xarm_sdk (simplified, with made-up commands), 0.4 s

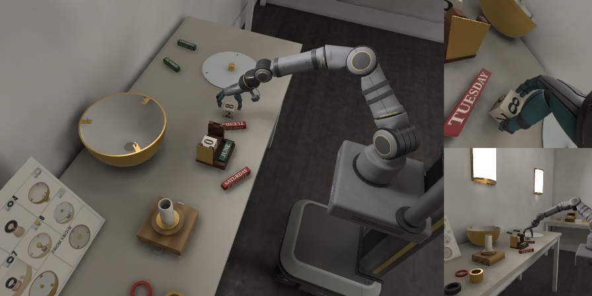R 623 -97 828, 0 0 -100, 99 13 1, 63, tips 13 1 104, 18 77 105, 3 77 105. Base. Camera 379 801 1759, 17 -59 -79, -94 -34 5
arm.set_servo_cartesian([623.0, -97.4, 828.2, 179.7, -0.1, 97.4])
arm.set_gripper_position(661)
arm.move_thumb(12.8, 1.3, 104.5)
arm.move_index(17.6, 76.6, 105.4)
arm.move_middle(3.2, 76.6, 105.5)
base.move(0.0, 0.0, 0.0)

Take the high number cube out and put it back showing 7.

arm.set_servo_cartesian([622.3, -97.4, 818.5, 179.7, -0.1, 96.5])
arm.set_gripper_position(491)
arm.move_thumb(12.9, 10.0, 104.5)
arm.move_index(17.6, 68.2, 105.4)
arm.move_middle(3.3, 67.7, 105.5)
base.move(0.1, -0.1, 0.0)
